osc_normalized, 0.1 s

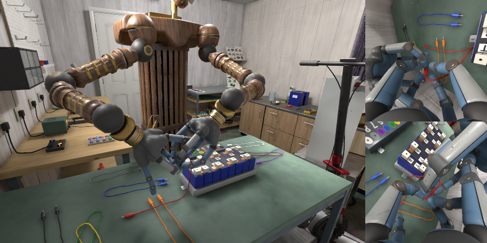R 632 -372 176, 15 69 -71, 97 -23 -2, 6, tips 0 -13 162, 123 0 175, 0 13 162, -124 0 174. L 635 -359 198, -15 -69 -71, -59 64 -50, 28, tips 0 24 179, 24 0 179, 0 -24 179, -24 0 179. Base. Camera 1086 -664 529, -78 54 -33, 57 82 1

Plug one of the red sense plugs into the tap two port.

[0.000, 0.000, 0.000, 0.000, 0.000, 0.000, 1.00, 0.000, 0.000, 0.000, 0.000, 0.000, 0.000, 0.000, 0.000, 0.000, 0.000, 0.000, 0.000, 0.000, 0.000, 0.000, 0.000, 0.000, 0.000, 0.80, 0.000, -0.006, 0.000, -0.007, 0.000, 0.001, 0.000, 0.000, 0.000, 0.000, 0.000, 0.000, 0.000, 0.000, 0.000]
